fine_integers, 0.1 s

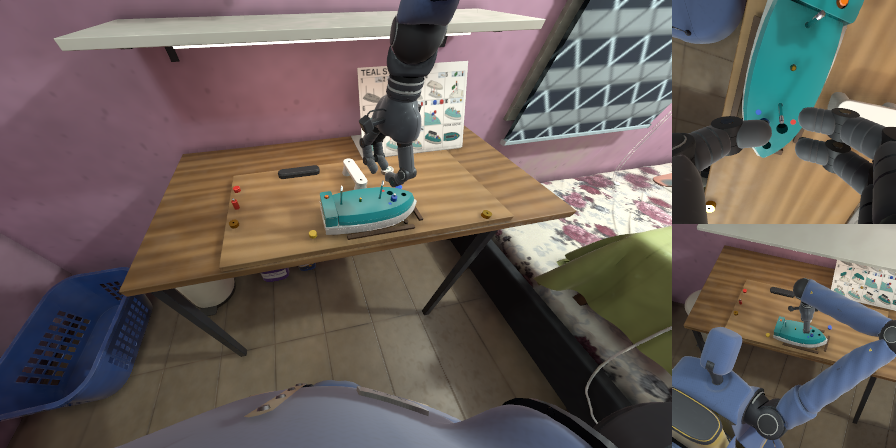R 583 -94 159, 5 3 -100, 87 50 6, 22, tips 0 -23 159, 15 22 160, -15 21 160. Base. Head 3 48. Camera 133 -2 479, 67 3 -74, 5 -100 0
58337,-9366,15872,15580,26928,852,2158,0,-2251,15870,1517,2164,16037,-1517,2150,16038,0,0,0,455,8366

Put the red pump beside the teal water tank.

58578,-3405,15842,14421,27643,681,2170,0,-2265,15875,1517,2179,16029,-1517,2150,16065,-7,3,-5,455,8356
